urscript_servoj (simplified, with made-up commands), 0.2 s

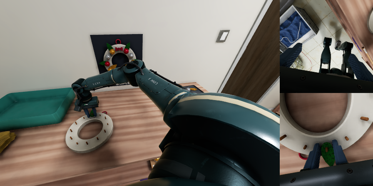R joints 92 26 -114 61 -77 71 -111, 590 -210 37, 1 0 -100, 59 81 1, 29. L joints 140 49 -108 110 -53 99 -121, 362 206 346, 0 0 -100, 0 -100 0, 110. Torso joints 340. Base. Head -50 35. Camera 86 -67 505, 53 -63 -57, -77 -64 0
right: servoj([1.6066, 0.4487, -1.9857, 1.0604, -1.3414, 1.2347, -1.9454])
right: rq_move(188)
left: servoj([2.4381, 0.8547, -1.8880, 1.9241, -0.9326, 1.7207, -2.1136])
left: rq_move(0)
set_torso([0.340])
set_base([0.000, 0.000, 0.0000])
set_head([-0.8740, 0.6118])

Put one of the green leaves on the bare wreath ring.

right: rq_move(153)
set_base([0.000, 0.000, -0.0001])
